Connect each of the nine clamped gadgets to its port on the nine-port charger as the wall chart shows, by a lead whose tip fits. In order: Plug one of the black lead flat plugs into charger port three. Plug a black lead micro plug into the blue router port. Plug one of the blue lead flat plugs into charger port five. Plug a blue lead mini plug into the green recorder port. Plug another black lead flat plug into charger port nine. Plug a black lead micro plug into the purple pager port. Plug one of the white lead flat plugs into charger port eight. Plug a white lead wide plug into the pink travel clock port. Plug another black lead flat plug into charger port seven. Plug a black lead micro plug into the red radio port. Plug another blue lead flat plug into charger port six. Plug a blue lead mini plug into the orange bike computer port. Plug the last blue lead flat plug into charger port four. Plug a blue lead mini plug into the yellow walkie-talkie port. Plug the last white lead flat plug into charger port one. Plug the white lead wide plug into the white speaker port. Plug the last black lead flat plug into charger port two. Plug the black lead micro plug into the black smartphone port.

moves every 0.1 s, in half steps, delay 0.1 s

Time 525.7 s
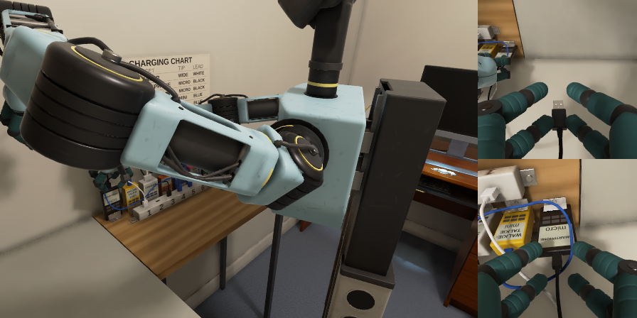C524 R412612439468589532426498433028t519478631i519522631m481519631r481482631e494564463 L403559388470592526434500425017t519516631i519483631m481489630r481516631e469523317

R571418456e498472520
R592446448501498498500 L507502506
R611474447500492494500 L529524529e498496506
R620490453496486491500e505498539 L552548557e497494510
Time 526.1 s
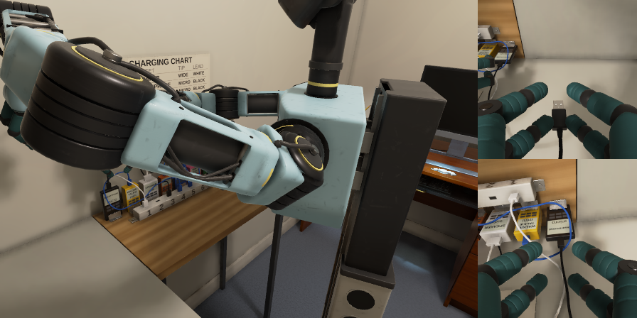C524 R422597432467589532426497432027t519478631i519522631m481519631r481482631e494559468 L403559388470592526434500425017t519516631i519483631m481489630r481516631e469523317

R625502478495482488500e509480561 L571568577e493494517
R628510504496480486500e517462580 L577574585e488494528
R624516534496480486500e527454595 L579576585500500500500
R619518555496480484500e540448605 L577576585499500502500
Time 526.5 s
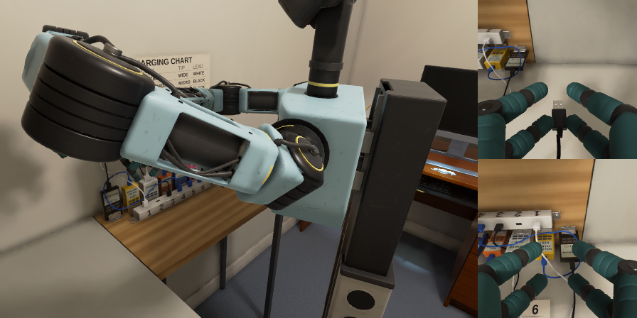C524 R445597426468591526435499424027t519478631i519522631m481518631r481482631e497555483 L414571401469592526434499425017t519516631i519483631m481489630r481516631e467521321

R610518573496480484500e550464606 L577576585
R602518586496478484500e563488608 L577578585
R593518598496478484500e577510614 L575576586500500500500
R585520604496480486500e591516612 L573578586
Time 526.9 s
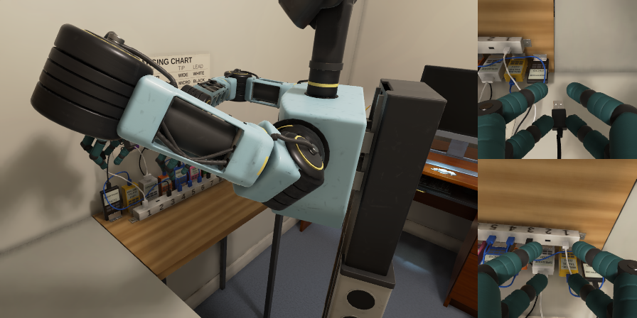C524 R462599437471593521444501417027t519478631i519522631m481519631r481482631e504551497 L426583414468591525434498425017t519516631i519483631m481489630r481516631e465520328

R577520610496480486500e605514605 L573578586500500500500
R570520612496480486500e618510597 L571582585500500500500
R565520613496480486500 L569582585
R565518613496480486500 L563584585500500500500
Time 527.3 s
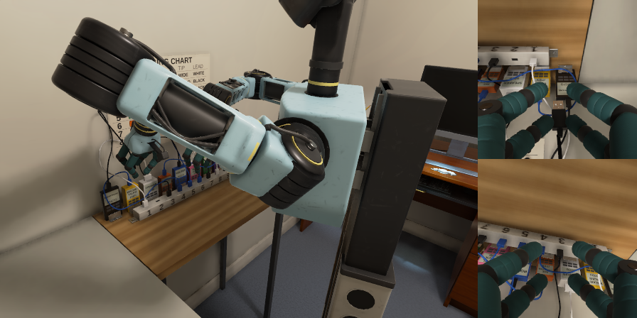C524 R475603455475596514455502411027t519478631i519522631m481518631r481482631e522553516 L438597429468592524435497424017t519516631i519483631m481489630r481516631e462519344

R563520614498480487500 L553588584499500502500
R565520613497478489500 L537594581
R568520609497478489500 L517600571e498562601
R574520605497478489500 L497602560e498570585
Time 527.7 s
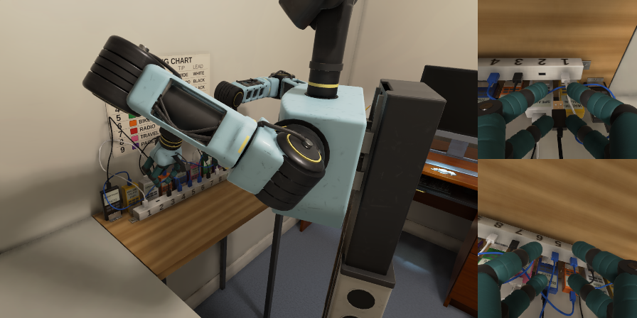C524 R486606475480598509467502406027t519478631i519522631m481518631r481482631e547555527 L448612444468592523435496424017t519516631i519483631m481489630r481516631e460525364

R577520601498480487500 L488590540e501560563
R577520599498480487500 L487570523501498502500e500552542
R577520601495480488500 L490540512e500532521
R572518596497480489500 L495518503e499518510
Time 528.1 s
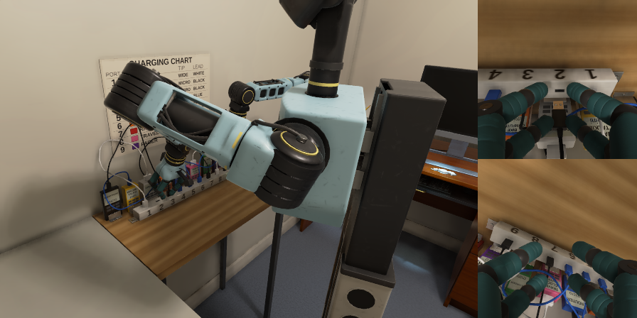C524 R499610493486599504479501402027t519478631i519522631m481518631r481482631e574554527 L447629453467592523435496424017t519516631i519483631m481489630r481516631e460536376

R551512567498486493500 Le499506502
R526506533
hold
hold
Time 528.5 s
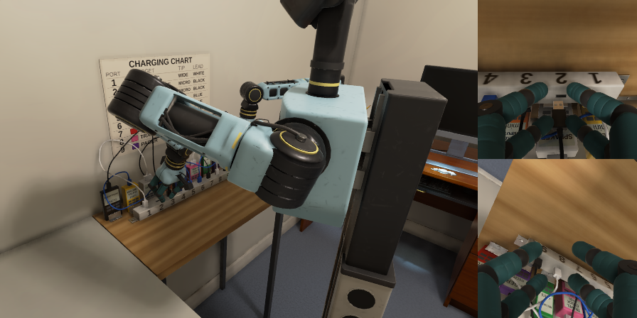C524 R509613506490600500489499401027t519478631i519522631m481518631r481482631e589553523 L446631453466591523436496424017t519516631i519483631m481489630r481516631e460538377

hold
hold
hold
R501498496 L501498496
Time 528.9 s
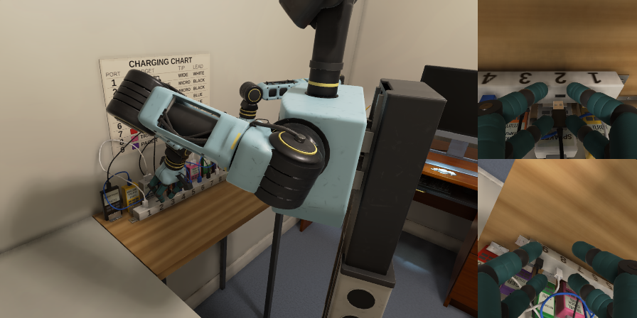C524 R509613506491600501489500401027t519478631i519522631m481519631r481482631e589553523 L446631453466591523436496423017t519516631i519483631m481489630r481516631e460538377

R499498496
hold
hold
hold
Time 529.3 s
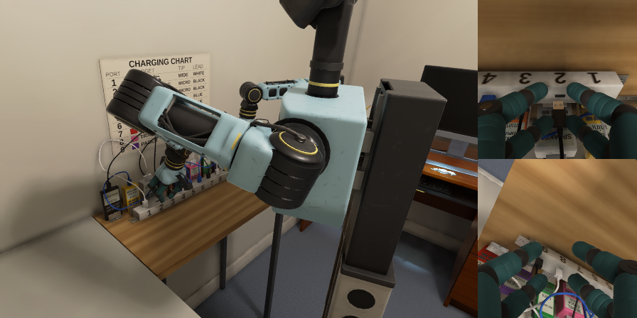C524 R509613506491600501489500401027t519478631i519522631m481519631r481482631e588553523 L446631453466591523436496424017t519516631i519483631m481489630r481516631e460538377

L497508495497502497500
L495516496493502494500
L492518498493502494500
L491512502
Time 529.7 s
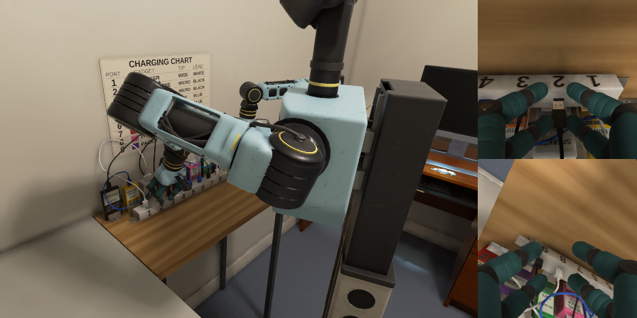C524 R509613506491600501489500401027t519478631i519522631m481519631r481482631e588553523 L445633453469593521435495424017t519516631i519483631m481489630r481516631e460539377

L493506502
L496506501
L498506499500500500500
L501508498500498500500
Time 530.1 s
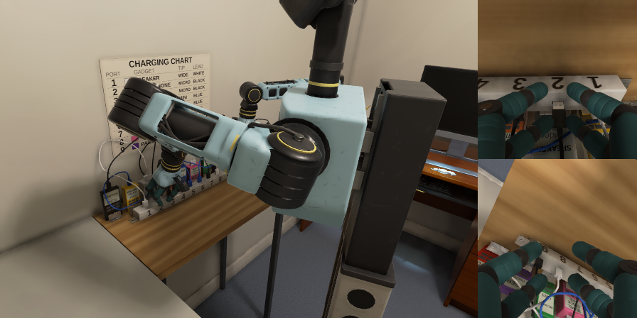C524 R509613506491600501489500401027t519478631i519522631m481519631r481482631e588553523 L444634454470593520435495424017t519516631i519483631m481489630r481516631e460541378

L502510499502492501500
L504512499503488503500
L501510496501502502500
L500510494502518501500
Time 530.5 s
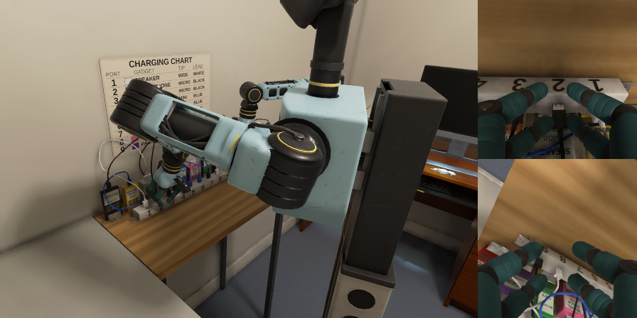C524 R509613506491600501489500401027t519478631i519522631m481519631r481482631e588553523 L444636454468593520438495422017t519516631i519483631m481489629r481517631e460542379

L499508496500512500500
L501508498500494500500e496520499
L502506501500490500500e498522501
L501506498500496500500
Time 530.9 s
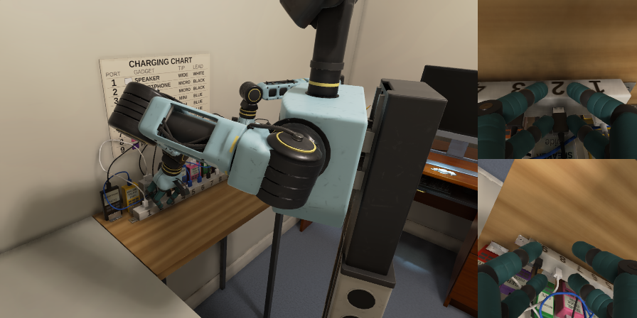C524 R509613506491600501489500401027t519478631i519522631m481518631r481482631e588553523 L444637454468592521435495424017t519516631i519483631m481489629r481517631e460543378

L499504498500504500500
hold
hold
hold
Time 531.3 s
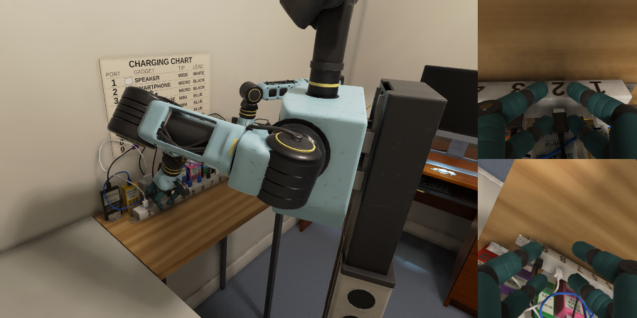C524 R509613506491600501489500401027t519478631i519522631m481519631r481482631e588553523 L444637454468592521435495424017t519516631i519483631m481489629r481517631e459545377

Lm500492500r500504500
Lm500493499r500507500
Lm500493498r500508500
Lm500492499r500505500
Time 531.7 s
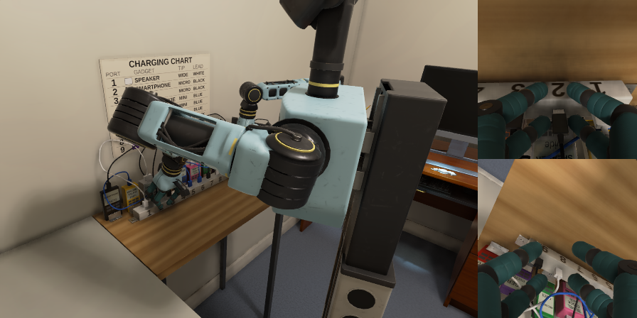C524 R509613506491600501489500401027t519478631i519522631m481519631r481482631e588553523 L444638454468592521435495425017t519516631i519483631m481484629r481520631e459545377

Lm500496501r500499500
Lm500498503r500497500
Lr500496500
hold
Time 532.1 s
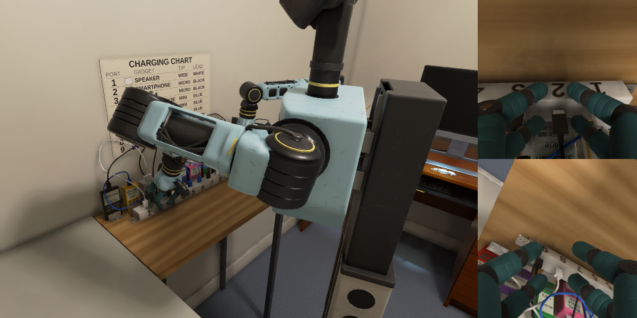C524 R509613506491600501489500401027t519478631i519522631m481519631r481482631e588553523 L444638454468592521435495425017t519516631i519483631m481479630r481522631e459545377

hold
hold
L499478496507502498500
L495458494513504498500
L495460494
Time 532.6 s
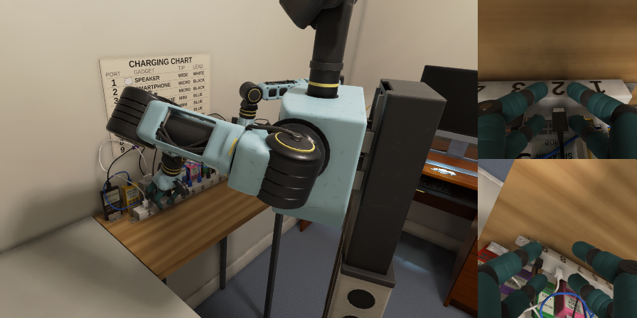C524 R509613506491600501489500401027t519478631i519522631m481519631r481482631e588553523 L444636454469592523434497425017t519516631i519483631m481480631r481520631e459545377

L497478495507502498500
L501494498
hold
hold
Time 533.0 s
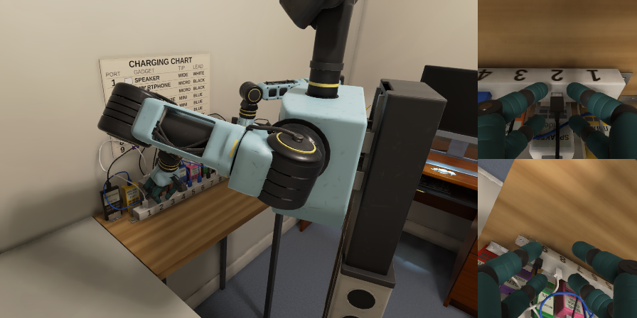C524 R509613506491600501489500401027t519478631i519522631m481519631r481482631e588553523 L443632453470592527433501426017t519516631i519483631m481480631r481520631e457542372

hold
hold
L501500496
L499500496
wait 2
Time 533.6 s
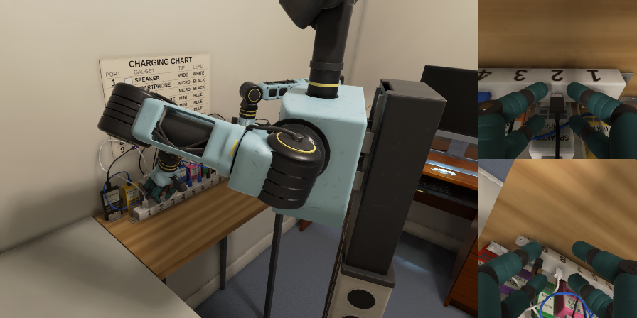C524 R509613506491600501489500401027t519478631i519522631m481518631r481482631e588553523 L443632453471592527433501426017t519516631i519483631m481480631r481520631e457542372

hold
Lt500495500i500505500m500505500r500495500
Lm500510500
Lt500495500i500505500m500506500
Li500504500m500504500r500495500
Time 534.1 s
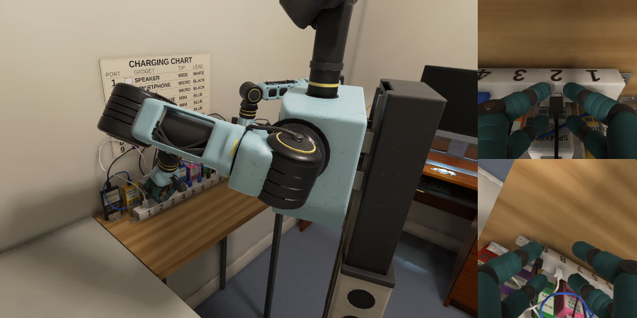C524 R509613506491600501489500401027t519478631i519522631m481519631r481482631e588553523 L443632453471592527433501426009t519512631i519487631m481485631r481516631e457542372

Lm500503500r500495500
Lt500499500m500501500r500499500
Lt500495498i500506497m500506498r500495498
Lt500499500i500500499m500501500r500498500
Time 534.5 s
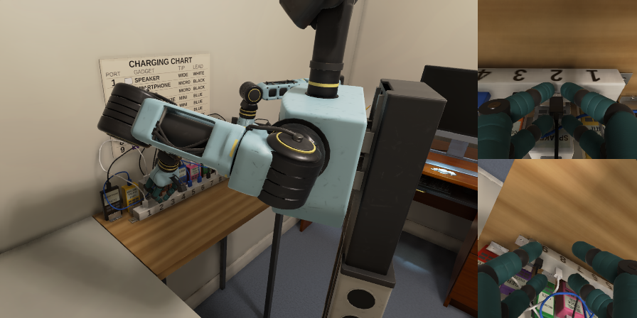C524 R509613506491600501489500401027t519478631i519522631m481519631r481482631e588553523 L443632453471592527433501426004t519510631i519490631m481488631r481512631e457542372

L501500498t500501500i500499500
L501506498m500499501
L502514499
L503522497
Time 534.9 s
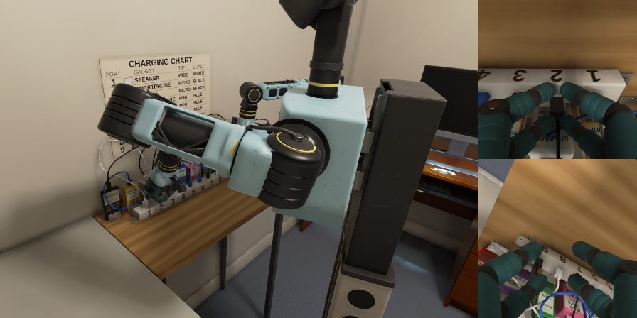C524 R509613506491600501489500401027t519478631i519522631m481519631r481482631e588553523 L443633453471592527433501426004t519510631i519490631m481490631r481510631e457543372

L503526497
L501524496
Lm500500501
L499504496
